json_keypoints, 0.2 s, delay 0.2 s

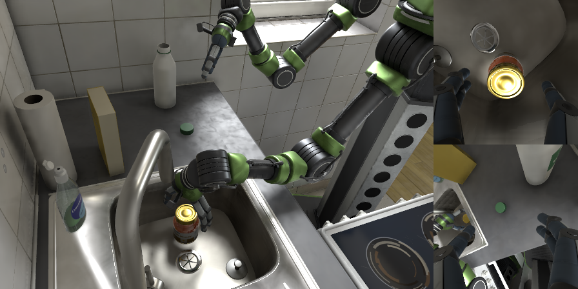R 600 78 1171, 32 32 -89, -3 -94 -35, 106, tips 0 -62 145, 12 61 147, -12 61 146. L 616 463 933, 0 0 -100, 86 -51 0, 123, tips 0 72 146, 12 -68 147, -12 -68 147. Camera 567 1010 1675, -2 -75 -66, -100 -4 8
{"right": {"points": [560.8, 39.9, 1278.0, 601.4, 137.4, 1193.0, 597.7, 19.1, 1149.2], "thumb": [0.0, -62.4, 145.2], "index": [11.5, 61.1, 147.0], "middle": [-11.5, 60.5, 146.4]}, "left": {"points": [615.4, 463.7, 1053.2, 677.3, 427.0, 933.5, 553.9, 499.3, 932.9], "thumb": [0.0, 72.1, 145.6], "index": [11.5, -68.1, 147.2], "middle": [-11.5, -68.0, 147.3]}}

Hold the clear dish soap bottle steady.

{"right": {"points": [560.9, 39.9, 1278.1, 601.5, 137.7, 1193.2, 597.7, 18.8, 1149.1], "thumb": [0.0, -62.8, 145.1], "index": [11.5, 61.5, 146.9], "middle": [-11.5, 60.9, 146.3]}, "left": {"points": [615.7, 463.9, 1066.8, 678.9, 426.4, 947.1, 552.9, 500.3, 946.6], "thumb": [0.0, 72.5, 145.7], "index": [11.5, -72.0, 146.1], "middle": [-11.5, -72.0, 146.2]}}
